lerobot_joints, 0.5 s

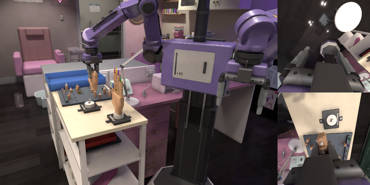R joints 152 -11 -60 123 53 -67 -121, 300 -497 166, -1 0 -100, 89 -45 -1, 29. L joints 152 36 34 96 -16 -95 60, 505 248 245, 0 0 -100, 0 -100 0, 94. Torso joints 734. Base. Camera 1115 268 475, -81 -47 -35, -51 86 2
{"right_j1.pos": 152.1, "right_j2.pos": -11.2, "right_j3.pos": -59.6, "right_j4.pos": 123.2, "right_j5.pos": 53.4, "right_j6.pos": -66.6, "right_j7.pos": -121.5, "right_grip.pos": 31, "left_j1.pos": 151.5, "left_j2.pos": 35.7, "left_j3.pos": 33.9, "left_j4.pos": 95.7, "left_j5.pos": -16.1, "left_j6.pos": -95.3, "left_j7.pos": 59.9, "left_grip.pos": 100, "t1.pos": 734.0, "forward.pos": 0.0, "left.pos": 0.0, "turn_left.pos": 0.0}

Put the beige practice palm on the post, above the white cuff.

{"right_j1.pos": 148.2, "right_j2.pos": -12.8, "right_j3.pos": -50.3, "right_j4.pos": 116.0, "right_j5.pos": 56.9, "right_j6.pos": -68.0, "right_j7.pos": -106.6, "right_grip.pos": 1, "left_j1.pos": 151.6, "left_j2.pos": 35.8, "left_j3.pos": 33.9, "left_j4.pos": 95.9, "left_j5.pos": -16.1, "left_j6.pos": -95.2, "left_j7.pos": 59.9, "left_grip.pos": 100, "t1.pos": 734.4, "forward.pos": 0.0, "left.pos": 0.0, "turn_left.pos": 0.0}
